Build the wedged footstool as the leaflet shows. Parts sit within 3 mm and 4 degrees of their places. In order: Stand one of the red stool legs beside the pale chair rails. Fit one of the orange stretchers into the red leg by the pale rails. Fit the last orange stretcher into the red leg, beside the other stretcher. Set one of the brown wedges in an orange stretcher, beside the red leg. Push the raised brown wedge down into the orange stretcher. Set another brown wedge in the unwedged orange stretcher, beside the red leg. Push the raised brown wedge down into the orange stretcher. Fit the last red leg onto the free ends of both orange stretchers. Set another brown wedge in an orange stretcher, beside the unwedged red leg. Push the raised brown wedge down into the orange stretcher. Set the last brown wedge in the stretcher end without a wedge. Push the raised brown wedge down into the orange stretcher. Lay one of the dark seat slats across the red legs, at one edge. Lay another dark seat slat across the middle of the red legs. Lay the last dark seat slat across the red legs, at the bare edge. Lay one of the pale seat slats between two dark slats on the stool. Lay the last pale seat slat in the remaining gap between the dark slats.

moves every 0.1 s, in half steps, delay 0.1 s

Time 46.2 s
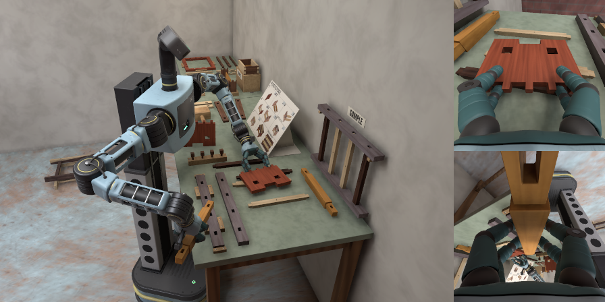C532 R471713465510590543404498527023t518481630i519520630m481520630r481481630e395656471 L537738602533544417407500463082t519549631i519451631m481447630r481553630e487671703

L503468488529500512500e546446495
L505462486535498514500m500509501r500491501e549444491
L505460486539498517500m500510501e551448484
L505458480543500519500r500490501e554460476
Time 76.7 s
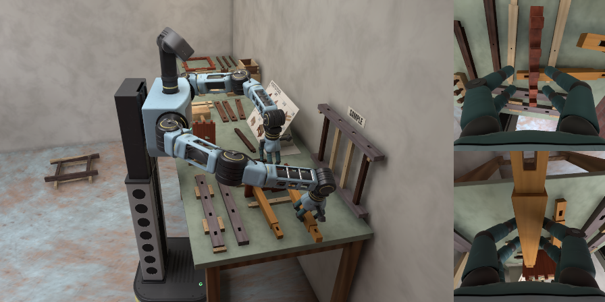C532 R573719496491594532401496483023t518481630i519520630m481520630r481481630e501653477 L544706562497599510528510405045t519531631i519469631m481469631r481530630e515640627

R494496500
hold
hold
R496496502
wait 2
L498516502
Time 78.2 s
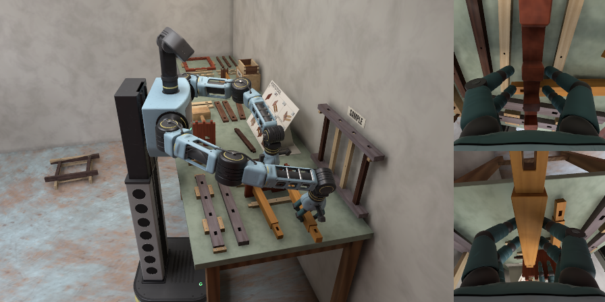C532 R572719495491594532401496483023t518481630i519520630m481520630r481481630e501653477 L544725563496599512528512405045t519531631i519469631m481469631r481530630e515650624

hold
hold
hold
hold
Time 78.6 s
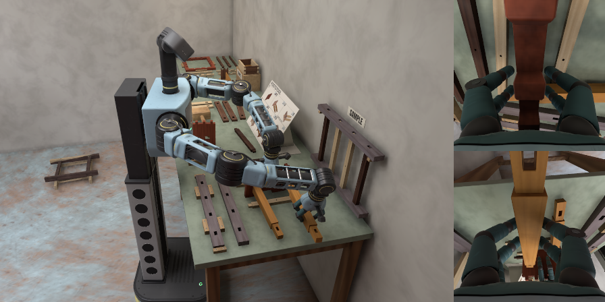C532 R572719495491594532401496483023t518481630i519520630m481520630r481481630e501653477 L544728563497599512528512405045t519531631i519469631m481469631r481530630e515652623

Lt500495500i500505500m500506500r500495500
Lt500489500i500511500m500512500r500489500
Lt500489500i500511500m500512500r500489500
Lt500489500i500511500m500512500r500489500
Lt500490500i500511500m500510500r500489500
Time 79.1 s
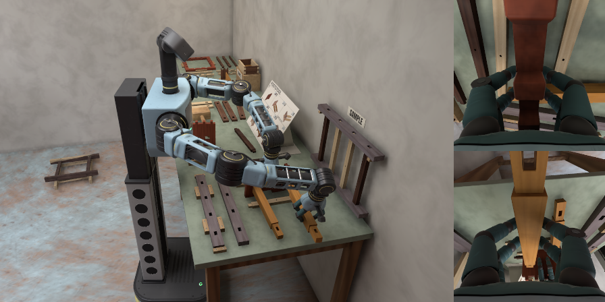C532 R572719495491594532401496483023t518481630i519520630m481520630r481481630e501653477 L544728563497599512528512405022t519519631i519480631m481481631r481520631e515652623

Lt500496500i500506500m500505500r500496500
Lt500501500i500504500m500499500r500496500
Lt500490496i500515494m500518493r500485494
Lt500478489i500531483m500533481r500469483
Lt500471482i500540470m500542468r500459470
R496498504 Lt500472483i500539471m500541469
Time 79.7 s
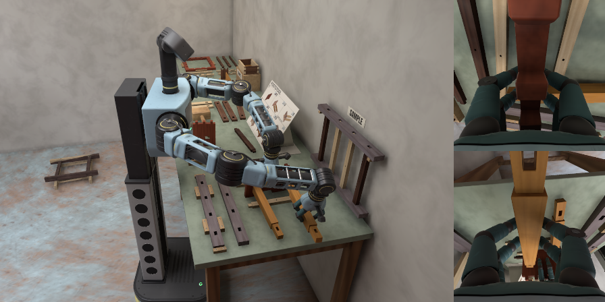C532 R572719495491594532401496483023t518481630i519520630m481520630r481481630e501653477 L544728563497599512528512405011t519514630i519486630m481486631r481514630e515652623

R493508517 L496500502r500461471
R488524535 L496502502t500473484
R482544557500498502500 L496504502
R477560574502498502500 L496504504
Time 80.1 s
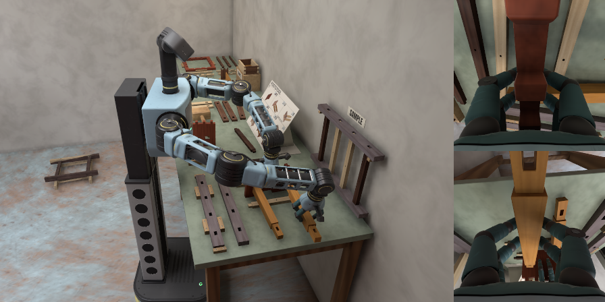C532 R571722499491594532401496483023t518481630i519520630m481520630r481481630e501654477 L544728563497599512528512405011t519513630i519486630m481486631r481513630e515652623

R475566578 L496504504498500500500
R477564574
R480554562
R483544547
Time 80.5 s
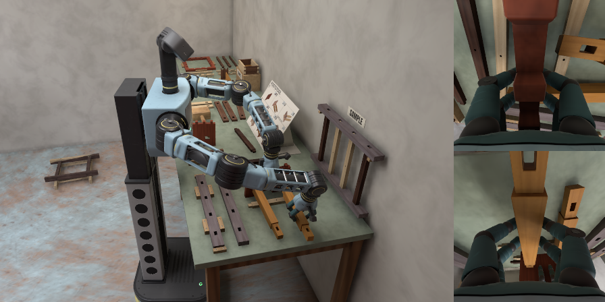C532 R568734512490594533402495483023t518481630i519520630m481520630r481481630e502658478 L544728563497599511528512405011t519513630i519486630m481486631r481513630e515652624

R488526531 L498504502
hold
R497502508
hold
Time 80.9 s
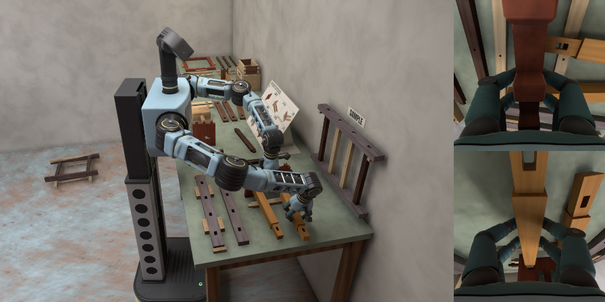C532 R567737514490594533402496483023t518481630i519520630m481520630r481481630e502659479 L544728563497599511528511405011t519513630i519486630m481486631r481513630e515652624

hold
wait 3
R496494506
R495492510500502498500
R495492512
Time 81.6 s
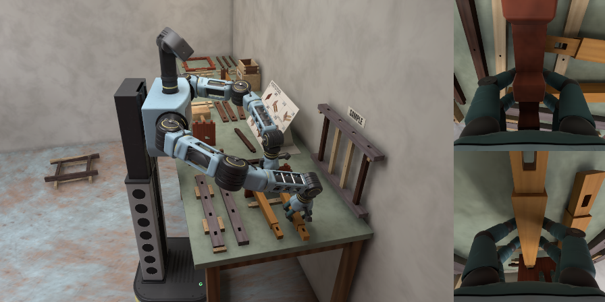C532 R567736515490594533402496483023t518481630i519520630m481520630r481481630e502659479 L544728563497599511528511405011t519513630i519486630m481486631r481513630e515652624

R495492512
R493492509
R492490505
R488488501e502488496
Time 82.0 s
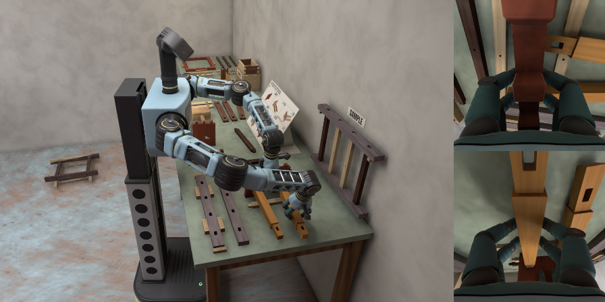C532 R566735516491594533401497483023t518481630i519520630m481520630r481481630e501659478 L544728563497599511528511405011t519513629i519486630m481486631r481513630e515652624

R486486499e497488492 Lt500474485i500539471
R486486501
R490490505
R501502510506494502500
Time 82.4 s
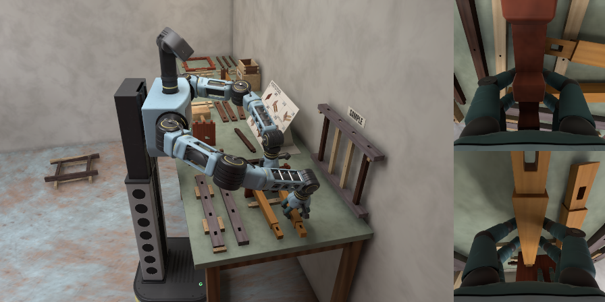C532 R565734516492594532401497484023t518481630i519520630m481520630r481480630e500657476 L544728563497599511528511405011t519513629i519486630m481486631r481513630e515652624

R511514515510488501500
R519520519514486503500
R521524521514486503500
R519522521514486501500t500525489i500458471
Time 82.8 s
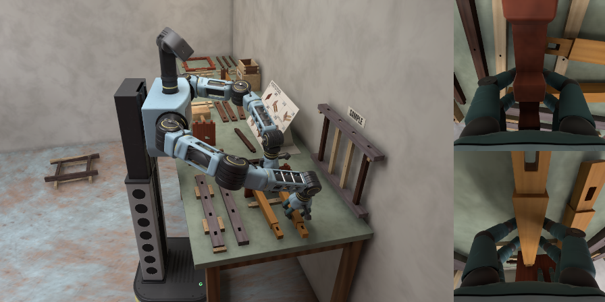C532 R568737518488592537403496478023t518481630i519520630m481520630r481481630e503660481 L544728563497599511528512405011t519513629i519486630m481486631r481513630e515652624

R516520521512488501500
R511512515
R505506510
hold
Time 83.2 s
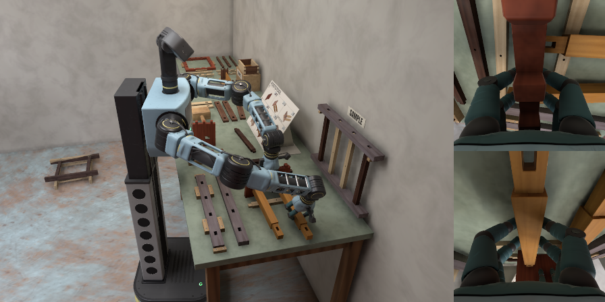C532 R570740520486590541404497473023t519480630i519520630m481520630r481480630e506663486 L544728563497599511528512405011t519513629i519486630m481486631r481513630e515652624

R498500504502498500500
hold
hold
R496496502
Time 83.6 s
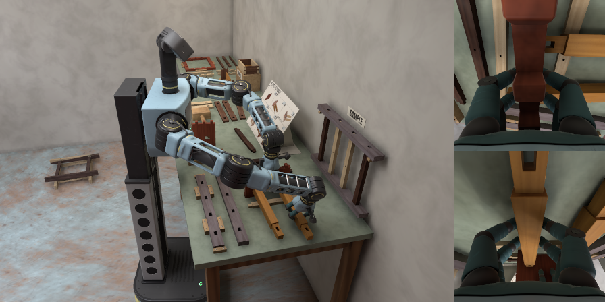C532 R570740521486590541404497473023t519480630i519520630m481520630r481480630e506664487 L544728563497599511528512405011t519513630i519486630m481486631r481513630e515652624

hold
hold
hold
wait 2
R495498518
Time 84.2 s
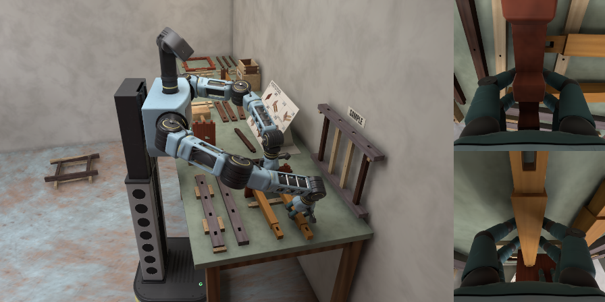C532 R570740521486590541404497473023t519480630i519520630m481520630r481480630e506664486 L544728563497599511528511405011t519513630i519486630m481486631r481513630e515652624

R493498537502498502500
R490498553504496502500
R488496559 Lt500475486i500540470
R488496551
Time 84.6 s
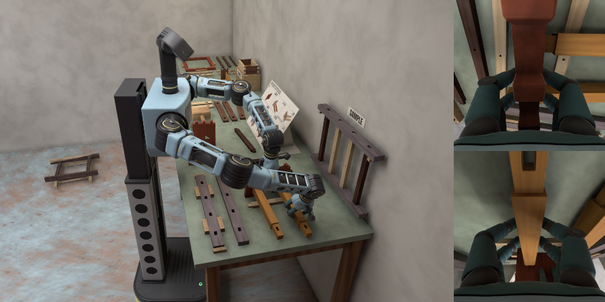C532 R569740527485590542404497472023t518480630i519520630m481520630r481480630e507664488 L544728563497599511528512405011t519513630i519486630m481486631r481513630e515652624

R489496539
R492500523504498502500
R493504511508498503500 L498504500502500500500
R496506502
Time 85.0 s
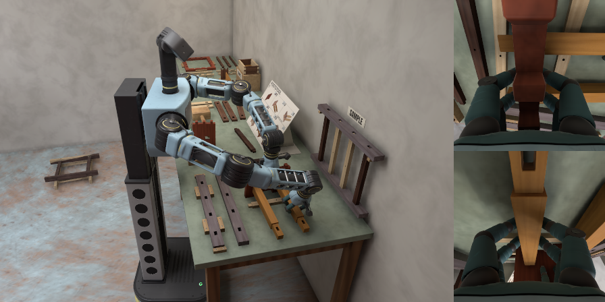C532 R568740531484589543404497471023t518480630i519520630m481520630r481480630e507664488 L544728563497599511528512405011t519513630i519486630m481486631r481513630e515652623

hold
hold
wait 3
R496500502t500520493i500466481m500466481r500533482 L498502504t500480491i500532480m500533479r500468480
Rt500507498i500487496m500487496r500512496 L498500504t500493498i500512495m500513495r500488495
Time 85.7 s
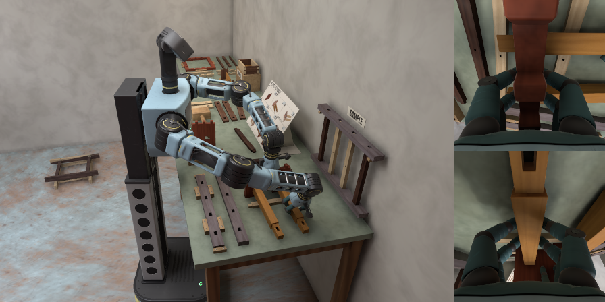C532 R568741531483588545405497470024t518480630i519520630m481520630r481480630e507665489 L544728563497599512528513405012t519514630i519486630m481486631r481514630e515652623

Rt500499500i500501500m500501500r500499500 L498498504t500501500i500499500m500499500r500501500
R496496502t500497500i500503500m500503500r500497500 L498492502t500503500i500497500m500497500r500503500
R496480502t500495500i500505500m500505500r500496500 L500472500t500505500i500496500m500495500r500505500
R498460502t500485500i500515500m500515500r500485500 L500444496t500514500i500486500m500486500r500514500
R498432498 L501406490i500488500
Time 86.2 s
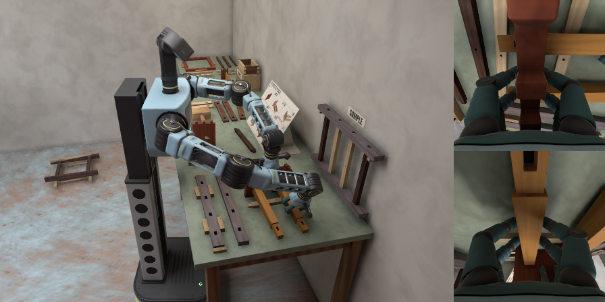C532 R568740531483588545405497470033t518475630i519524631m481524631r481476631e507664488 L545726563497599512528512405020t519518630i519482631m481482631r481518631e515650623

R501408492t500491500i500510500m500510500r500490500 L501374488t500508501m500491500r500509500
R505386482t500498501i500504500m500504500 L501354486m500497500r500503500
R508370473t500500501m500501500 L501350488i500499500
R508360471 L499370492
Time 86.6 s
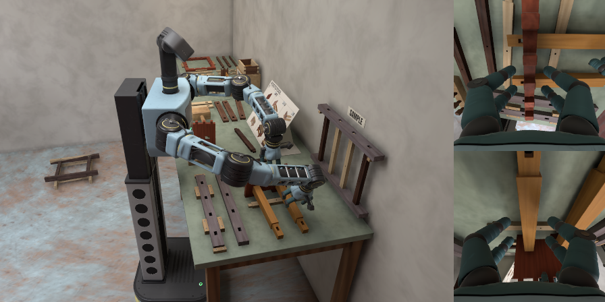C532 R569726529483588545405497470056t518464631i519536631m481536631r481464631e506657484 L545708560497599512528512405042t519529631i519471631m481471631r481529631e514641623

R506356475 L498398496
R503362486 L496436500
R500374494e500448500
R498398500e500454504
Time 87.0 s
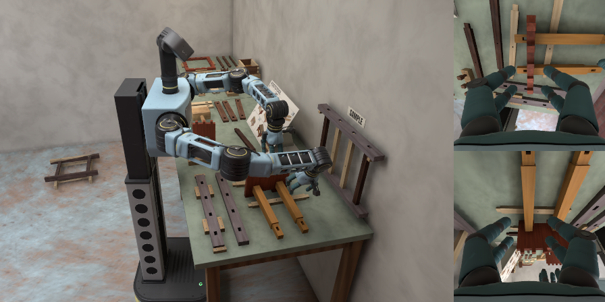C532 R570705526483588545405497470056t518464631i519536631m481536631r481464631e505649481 L545693559497599512528512405042t519529631i519471631m481471631r481529631e513635622

R496422500
R496452502 L498498502
R496474502
hold
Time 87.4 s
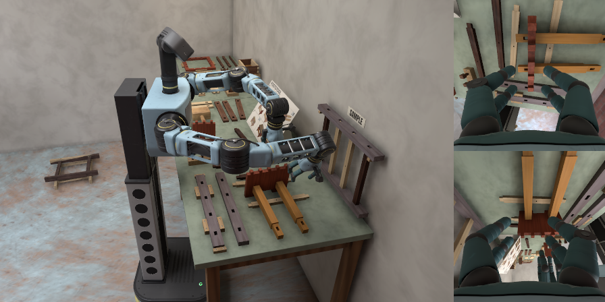C532 R570693525483588545405497470056t518464631i519536631m481536631r481464631e505644481 L545692559497599512528513405042t519529631i519471631m481471631r481529631e513635622

hold
hold
hold
B498503502
B494511506
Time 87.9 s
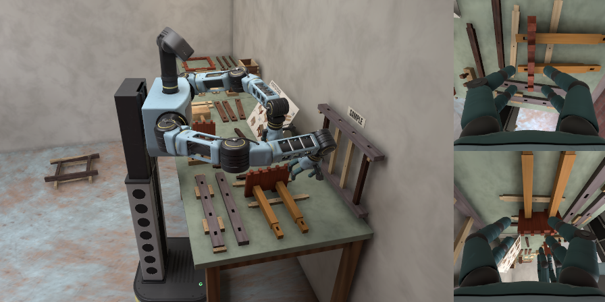C532 R570692525483588545405497470056t518464631i519536631m481536631r481464631e505644482 L545692559497599512528513405042t519529631i519471631m481471631r481529631e513635622

B487524513
B480536519
B474546525
B470552528
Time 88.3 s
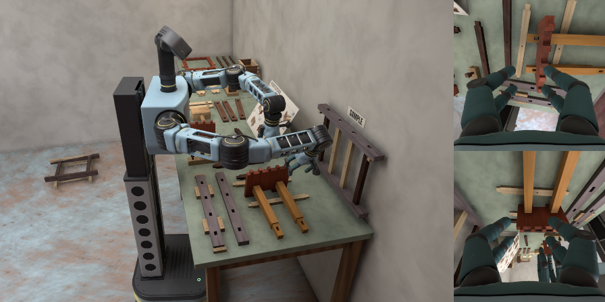C532 R566693542481587545406497466056t518464631i519536631m481536631r481464631e502644499 L540692575496599512532513406042t519529631i519471631m481471631r481529631e503635641

B468555530
B468554530
B470551529
B474544525
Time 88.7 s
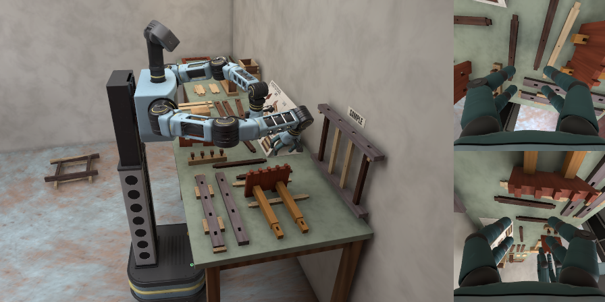C532 R555692577477588543409497458056t518464631i519536631m481536631r481464631e495644528 L526692607495599511540512409042t519529631i519471631m481471631r481529631e484635668

B480535519
B487524513
B494512507
hold
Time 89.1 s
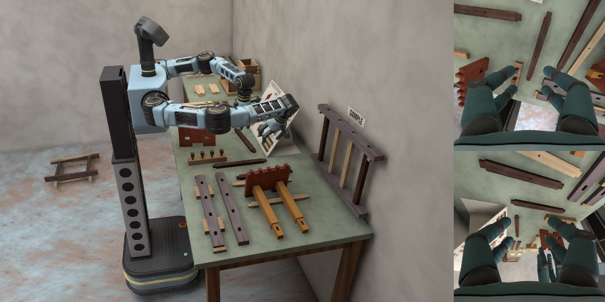C532 R546692597475588541411497454056t518464631i519536631m481536631r481464631e491644542 L516691626495599511545512411042t519529631i519471631m481471631r481529631e474635681

hold
hold
hold
hold
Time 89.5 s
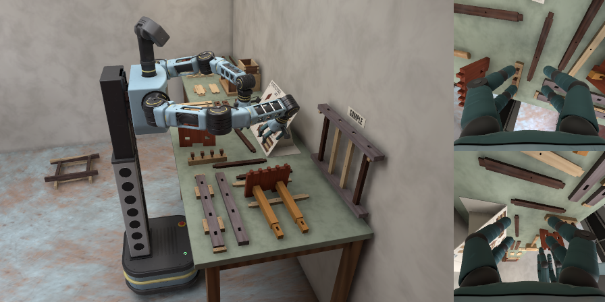C532 R548693596475587542412497454056t518464631i519536631m481536631r481464631e491644541 L517692625494599512545513411042t519529631i519471631m481471631r481529631e474635681

hold
hold
hold
hold
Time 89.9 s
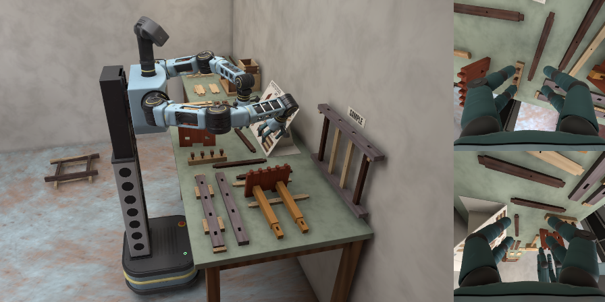C532 R547692597475588541412497453056t518464631i519536631m481536631r481464631e491644541 L517692626495599511545512411042t519529631i519471631m481471631r481529631e474635681

hold
hold
R478502506500488498500t500510500i500491500m500491500r500509500 L493492521
R459506509498474498500t500504500i500494500m500494500r500506500 L489484543
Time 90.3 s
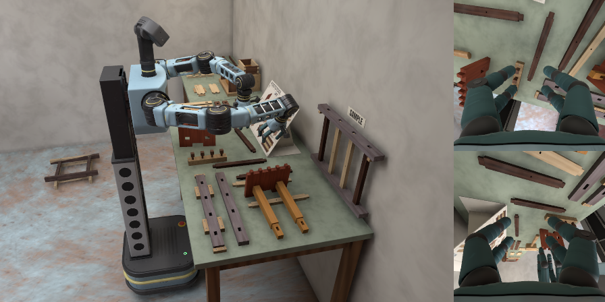C532 R547692597475588541412497453055t518465631i519536631m481536631r481464631e491644541 L517692626495599511545512411042t519529631i519471631m481471631r481529631e474635682

R429512515498454496500t500514497i500478496m500478496r500522496 L483470575
R403514521496438494500t500506500i500495500m500495500r500505500 L477460604
R384518526495424492500i500497501m500497501r500503501 L475452626
R372520527495414492500t500509498i500487497m500487497r500513497 L472448638
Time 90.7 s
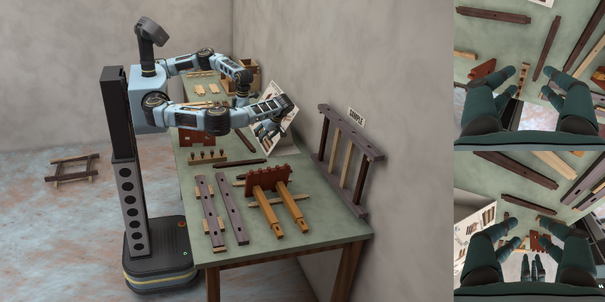C532 R534695599467589531428498430031t518476631i519523630m481523630r481477630e489644538 L514687639495599511545512411042t519529631i519471631m481471631r481529631e472631696

R368522529495410492500t500500501i500501501m500501501r500499501 L471448636
R368522529495408492500t500498501 L473450628
R372524531497406490500t500495501e505494510 L477458604
R376524533497406490500e507496514 L482468581
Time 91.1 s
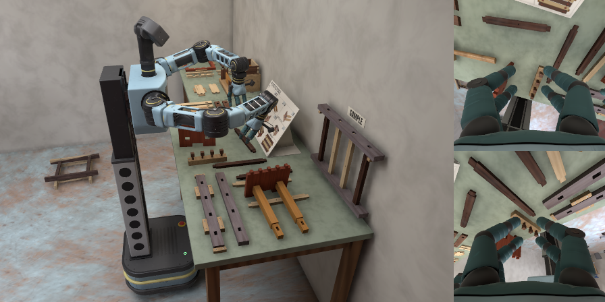C532 R517698602462591514463499407028t518477631i519522631m481522631r481478631e488644536 L511680657495599511545511411042t519529631i519471631m481471631r481529631e466628713

R380524534499406492500e512496523 L488480551
R386524536501406492500m500501500
R394524537501408492500
R401524541503408492500
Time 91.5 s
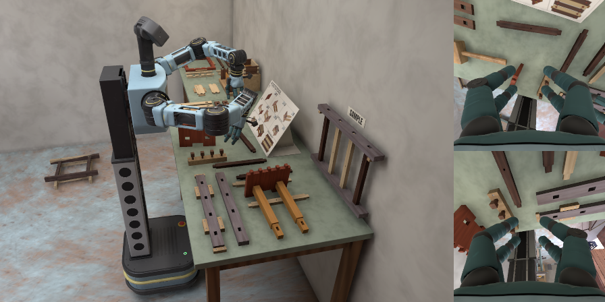C532 R499702607465593495512499401032t518476631i519524631m481524631r481476631e490644540 L509677665495599511545512411042t519529631i519471631m481471631r481529631e463628718

R409524542505408492500
R415524546506408494500
R421524548508408493500
R427524549508408495500
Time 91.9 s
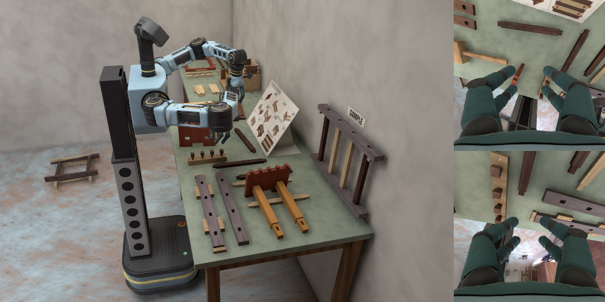C532 R485706614475595481558499418032t518476631i519524631m481524631r481476631e494645550 L509677665494599511545512411042t519529631i519471631m481471631r481529631e463628718

R433524551510408495500e517506575
R440524552510408497500e514504581
R446524554510408497500
R450524556510410499500
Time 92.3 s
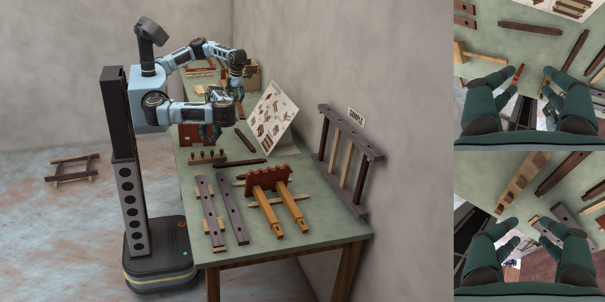C532 R476710622488596476590500456032t518476631i519524631m481524631r481476631e497645562 L510677665494599511545512411042t519529631i519471631m481471631r481529631e464627718

R454526555510410499500
R458532553510414499500
R465552547510426499500
R474572536508444499500
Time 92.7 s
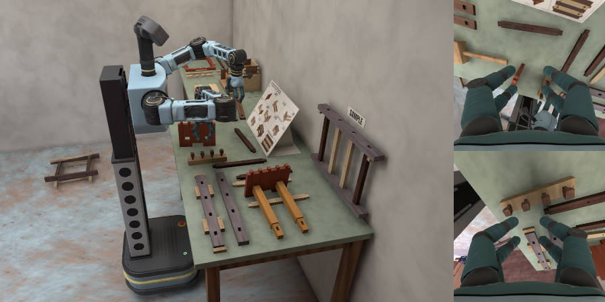C532 R469714630500598478600501502032t518476631i519524631m481524631r481476631e497648574 L509677665494599511545512411042t519529631i519471631m481471631r481529631e464627718

R483578521506464502500
R491568511
R494546502
hold
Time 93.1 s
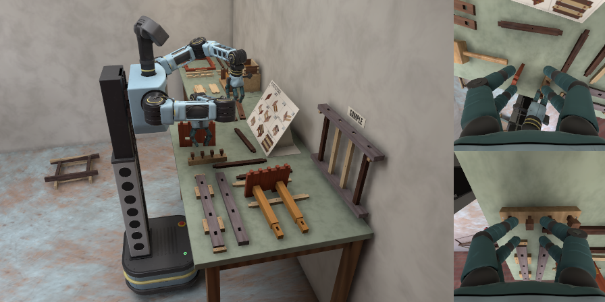C532 R467726634503598481597501523032t518476631i519524631m481524631r481476631e496653578 L510677665494599511545512411042t519529631i519471631m481471631r481529631e464627718

R498510498
hold
hold
hold
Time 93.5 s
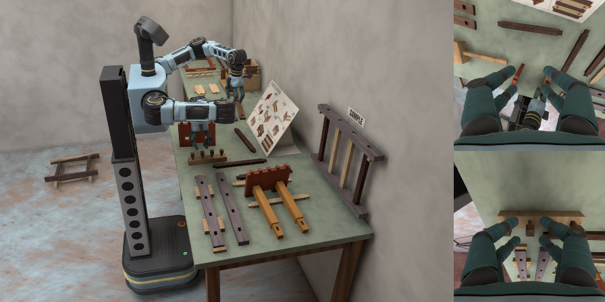C532 R467728634503598482597501523032t518476631i519524631m481524631r481476631e496654578 L509677665495599511545512411042t519529631i519471631m481471631r481529631e464627718

hold
hold
R500500498 L498500496
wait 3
R498500498
hold
hold
R500514498500500498500
R500530496 L498498498
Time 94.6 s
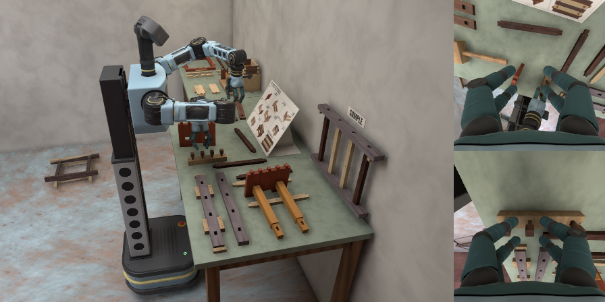C532 R467728634503598482597501523032t518476631i519524631m481524631r481476631e496654578 L509677665495599511545512411042t519529631i519471631m481471631r481529631e464627717

R500542496502502498500
R498542496
R498530496
hold
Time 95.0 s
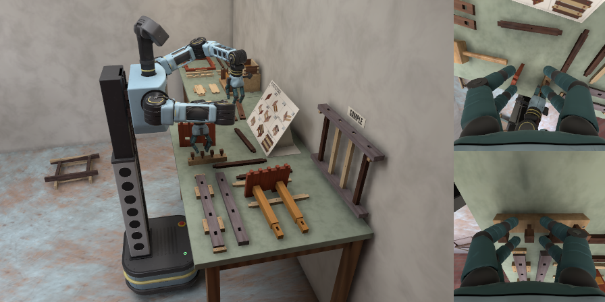C532 R467734633504598482598500522032t518476631i519524631m481524631r481476631e496657578 L510677665494599511545512411042t519529631i519471631m481471631r481529631e464627717

R498508498
hold
hold
hold
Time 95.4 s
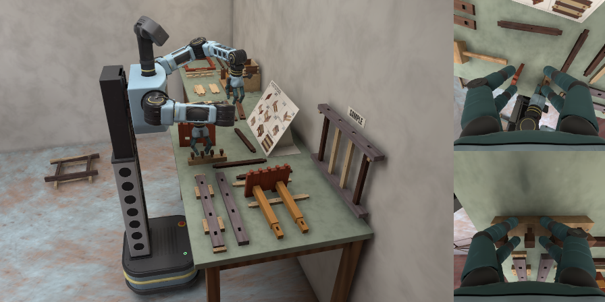C532 R467736633504598482598500522032t518476631i519524631m481524631r481476631e496657578 L510677665495599511545512411042t519529631i519471631m481471631r481529631e464627717

Rt500490500i500509500m500493500r500508500
Ri500510500m500484496r500517495
Rm500483495r500517495
Rm500483493r500516493
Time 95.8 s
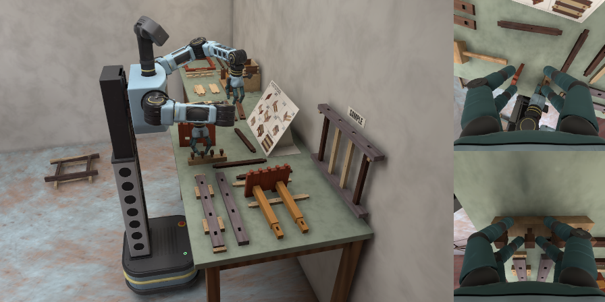C532 R467736633504598482598500522049t518467631i519532631m481516630r481486629e496657578 L510677665495599511545512411042t519529631i519471631m481471631r481529631e464627717

Rm500484493r500516493
Rm500484493
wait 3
R498478500
R500452498
R506416496
